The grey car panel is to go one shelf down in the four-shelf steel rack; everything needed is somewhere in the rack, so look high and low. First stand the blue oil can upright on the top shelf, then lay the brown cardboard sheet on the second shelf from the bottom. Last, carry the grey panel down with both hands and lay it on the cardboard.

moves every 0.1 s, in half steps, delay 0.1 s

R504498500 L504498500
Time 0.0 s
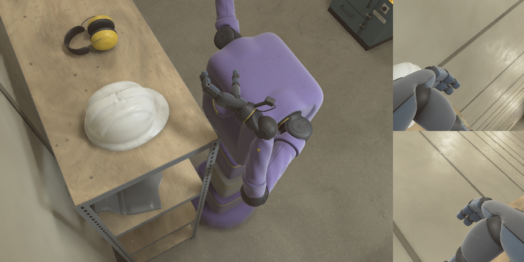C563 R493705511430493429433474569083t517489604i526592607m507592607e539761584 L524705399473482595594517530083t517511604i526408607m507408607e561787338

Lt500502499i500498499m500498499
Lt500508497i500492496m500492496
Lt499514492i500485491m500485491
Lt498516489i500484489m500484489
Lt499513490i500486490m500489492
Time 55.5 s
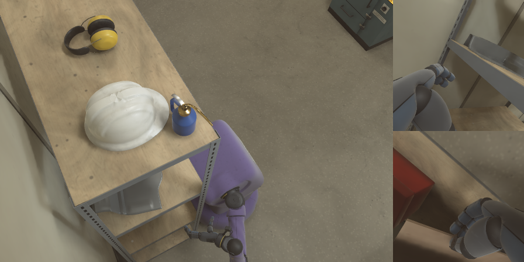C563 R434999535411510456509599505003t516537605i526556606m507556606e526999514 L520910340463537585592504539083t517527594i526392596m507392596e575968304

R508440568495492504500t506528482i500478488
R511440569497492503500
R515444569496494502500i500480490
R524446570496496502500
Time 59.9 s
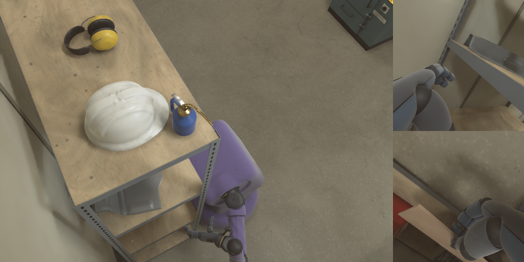C563 R474999560412517456519598500000t517538604i526553605m507553605e545999524 L520910340463537585592504539083t517527594i526392596m507392596e575968304

R480536461494496500500
R479538463494496500500
R477540464
R476540467494496502500
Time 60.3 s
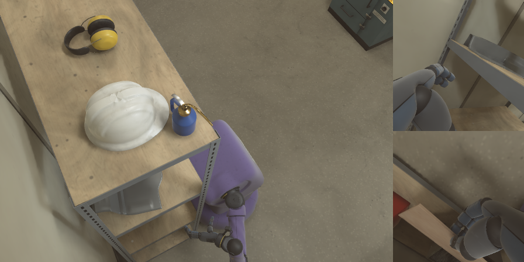C563 R470999552413515453518598497000t517538604i526553605m507553605e540999521 L520910340463537585592504539083t517527594i526392596m507392596e575968304

R476540467
R478536472496498500500
R481528475496498500500
R488514487
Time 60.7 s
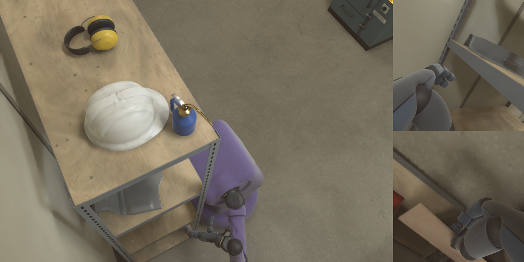C563 R465999544414513451518598495000t517538604i526552605m507552605e533999520 L520910340463537585592504539083t517527594i526392596m507392596e575968304

R496504495
hold
hold
R498514501502496499500
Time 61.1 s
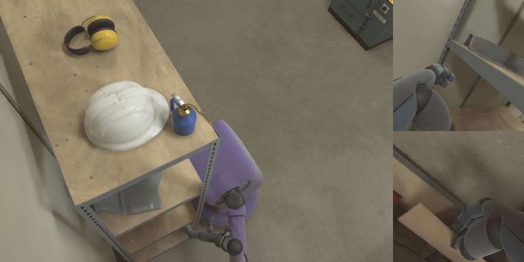C563 R463999543414512450518598494000t517538604i526552605m507552605e530999520 L520910340463537585592504539083t517527594i526392596m507392596e575968304

R494532500506494498500
R487544499507494497500t503526484i500478486m500493498
R488548498511492495500
R490544497512492493500
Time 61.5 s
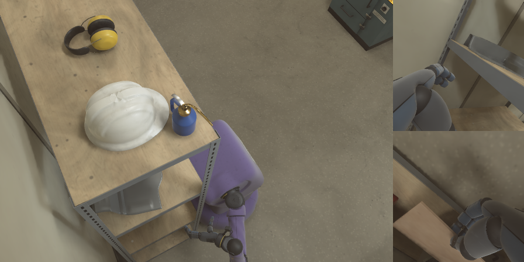C563 R462999542416515448519598498000t517539604i526552605m507552605e523999522 L520910340463537585592504539083t517527594i526392596m507392596e575968304

R492536497513494490500t503524486
R493530499515496490500
R496526500516498487500
R495524498516498487500
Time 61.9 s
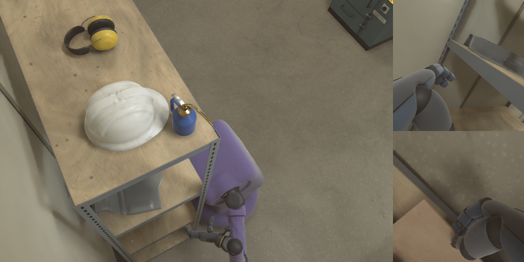C563 R460999542420526446525596510000t517540603i526553605m507553605e514999523 L520910340463537585592504539083t517527594i526392596m507392596e575968304

R497524497514498488500
R497520499513498488500t502522487i500476484m500491497
R497516499511498491500
R497508499507498495500
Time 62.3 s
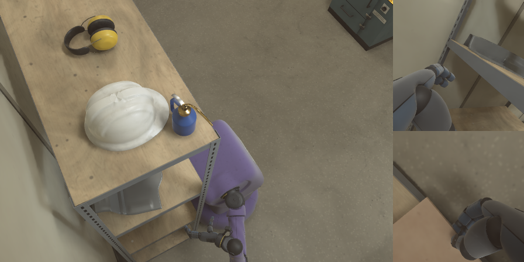C563 R459999541424539448533592521000t517540603i526553605m507553605e512999522 L520910340463537585592504539083t517527594i526392596m507392596e575968304

hold
R501498502502500499500t502521488
hold
hold
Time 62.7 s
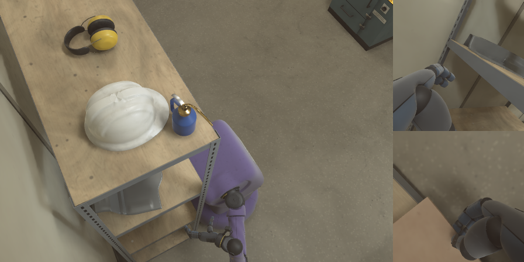C563 R459999541425542449535591524000t517541603i526553606m507554606e512999522 L520910340463537585592504539083t517527594i526392596m507392596e575968304

Rt501516492i500480488m500493497
Rt500505498i500493497m500498499
Rt500499500i500501500m500501500
Rt500497500i500503500m500503500
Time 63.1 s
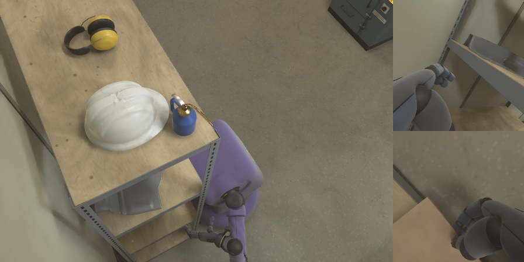C563 R459999541425542449535591524000t517540603i526554606m507554606e512999522 L520910340463537585592504539083t517527594i526392596m507392596e575968304

Rt500495501i500504500m500504500
Rt500474502i500517500m500515500
Rt500470502i500518500m500519500
Rt500476501i500511500m500519499
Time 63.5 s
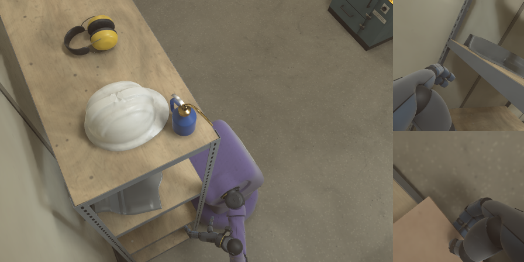C563 R459999541425542449535591524022t517527605i526565607m507565607e512999522 L520910340463537585592504539083t517527594i526392596m507392596e575968304

Rm500508500
Rt500496500i500499500m500499500
R504498500i500497500m500497500
R524498501i500497500m500497500
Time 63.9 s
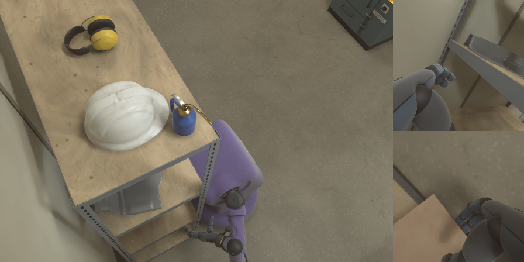C563 R459999542425542449535591524049t517510605i526574606m507574606e512999522 L520910340463537585592504539083t517527594i526392596m507392596e575968304

R547500498501500497500
R557502481500496500500
R555506460496494506500i500499500
R548508448495494509500
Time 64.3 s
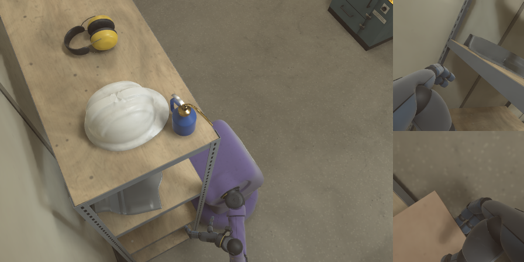C563 R469999539426542447534591525047t517509605i526571606m507571606e519999520 L520910340463537585592504539083t517527594i526392596m507392596e575968304

R543508441493494509500
R539508437493492509500
R532508435493490509500
R527506433491490510500
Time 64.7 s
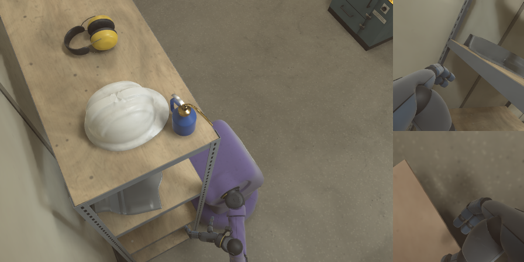C563 R477999525427535442527594522046t517509605i526571606m507571606e526999513 L520910340463537585592504539083t517527594i526392596m507392596e575968304

R522504433491490510500
R518504439492490507500
R514502449492492507500
R508500473
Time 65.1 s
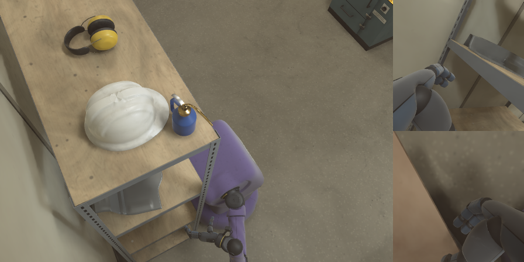C563 R482999512429526435519596518046t517509605i526571606m507571606e528999507 L520910340463537585592504539083t517527594i526392596m507392596e575968304

R504500490
hold
hold
R494502485498500501500
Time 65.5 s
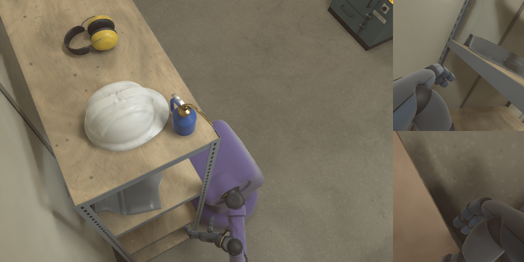C563 R483999509429524434518597517046t517509605i526571606m507571606e528999506 L520910340463537585592504539083t517527594i526392596m507392596e575968304

R486506467497502503500e489502494
R482508456495504504500e487504490
R479508454497504503500e487504488
R474504459e490502487
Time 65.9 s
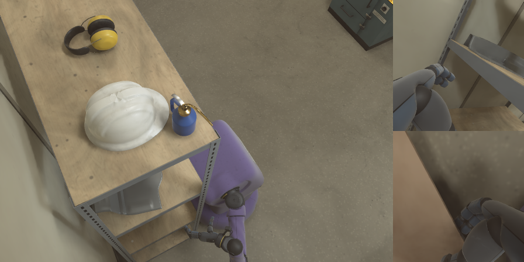C563 R480999502428521434516598514046t517509605i526571606m507571606e526999505 L520910340463537585592504539083t517527594i526392596m507392596e575968304

R476500469500502500500e494500491
R487498484e497500497
R496498495e497500499
Re498502501
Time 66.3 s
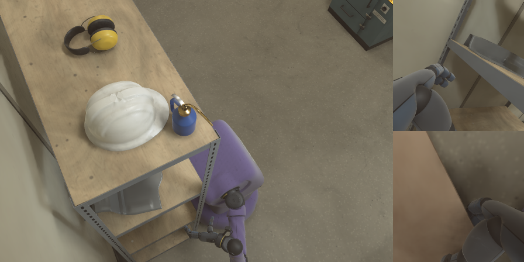C563 R476999496427521435516598514046t517509605i526571606m507571606e525999503 L520910340463537585592504539083t517527594i526392596m507392596e575968304

hold
hold
Rt500506500i500495500m500495500
hold
Ri500495500m500495500
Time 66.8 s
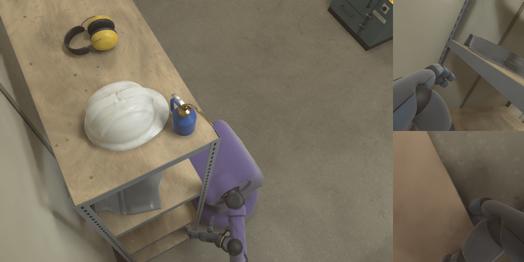C563 R476999496427521435516598514045t517510605i526570606m507570606e525999503 L520910340463537585592504539083t517527594i526392596m507392596e575968304

Rt500504500i500495500m500495500
Rt500503500i500495500m500495500
Rt500503500i500495500m500495500
Rt500503500i500495500m500495500
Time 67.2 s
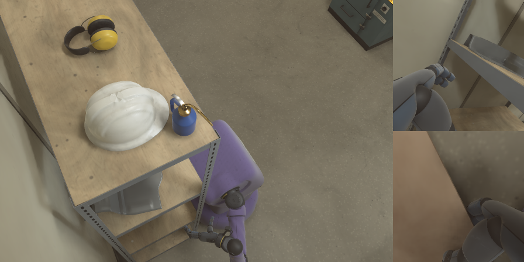C563 R476999496427521435516598514032t517516605i526564606m507564606e525999503 L520910339463537585592504539083t517527594i526392596m507392596e575968304

Rt500503500i500495500m500495500
Rt500503500i500495500m500495500
Rt500503500i500495500m500495500
Rt500504500i500495500m500495500
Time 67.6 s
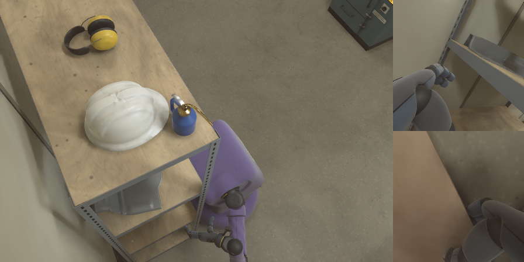C563 R476999496427521435516598514023t517519605i526558606m507558606e525999503 L520910339463537585592504539083t517527594i526392596m507392596e575968304

Ri500495500m500495500
Rt500498500i500495500m500495500
Ri500495500m500495500
Ri500495500m500495500
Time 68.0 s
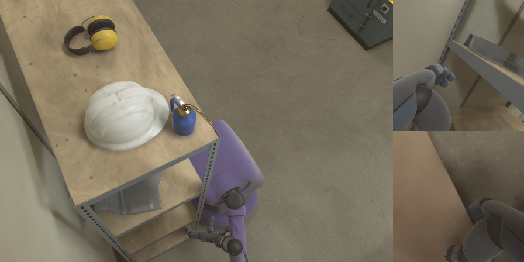C563 R476999496427521435516598514015t517522605i526552606m507552606e525999503 L520910340463537585592504539083t517527594i526392596m507392596e575968304

Ri500495500m500495500
Ri500497500m500495500
Rt500507500i500498499m500499500
Rt501518496i500492495m500497498
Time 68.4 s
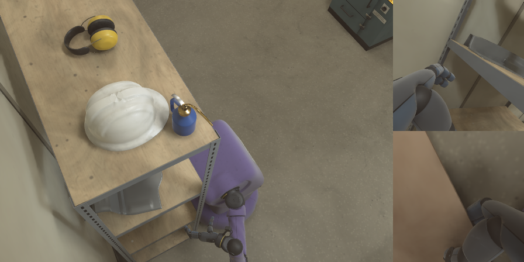C563 R476999496427521435516598514012t517519605i526547607m507547607e525999503 L520910340463537585592504539083t517527594i526392596m507392596e575968304

Rt503530490i500485490m500492495
Rt504532484i500480486m500490494
Rt504527486
R501496502t504528485i500479486m500488494
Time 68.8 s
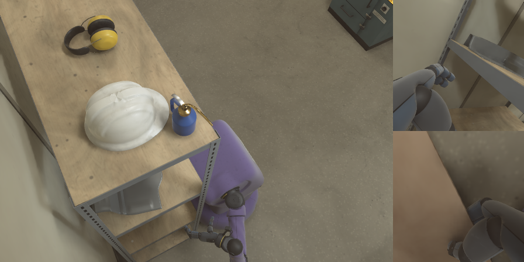C563 R476999496427521435516598514000t517530604i526544605m507544605e525999503 L520910340463537585592504539083t517527594i526392596m507392596e575968304

R497484510499500503500t504528486i500478486
R492470518497500503500e536492520
R486454525495500504500e549484536
R484442530493500505500e551480540
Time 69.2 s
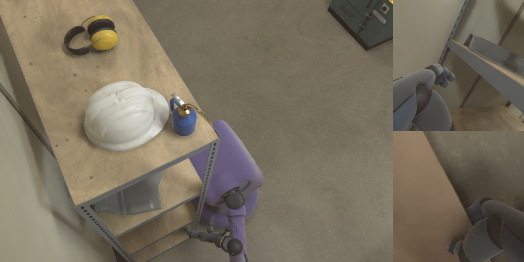C563 R475999498426520435515598514000t517530604i526544605m507544605e529999505 L520910339463537585592504539083t517527594i526392596m507392596e575968304

R486438534494500507500e545478536
R487442538496500506500
R489444543496500506500
R491444547496500506500t504530484i500480486
